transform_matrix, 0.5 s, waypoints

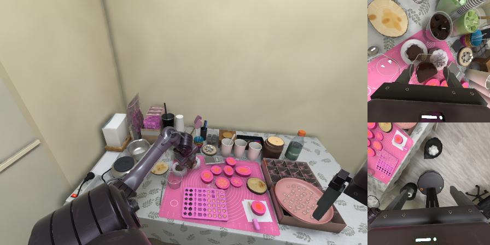R 376 8 462, 0 0 -100, 0 -100 0, 110. L 498 573 92, 31 27 -91, 93 9 34, 76. Camera 107 76 728, 50 68 -53, 81 -59 0
right matrix: 1.000 0.001 -0.002 0.376 0.001 -1.000 -0.002 0.008 -0.002 0.002 -1.000 0.462; gripper: 0.110
left matrix: -0.173 0.935 0.310 0.498 0.960 0.089 0.266 0.573 0.221 0.344 -0.913 0.092; gripper: 0.076

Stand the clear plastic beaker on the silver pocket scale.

right matrix: 1.000 0.001 -0.001 0.376 0.001 -1.000 -0.001 0.008 -0.001 0.001 -1.000 0.462
left matrix: -0.081 0.978 0.193 0.507 0.881 -0.021 0.474 0.572 0.467 0.209 -0.859 0.098; gripper: 0.072
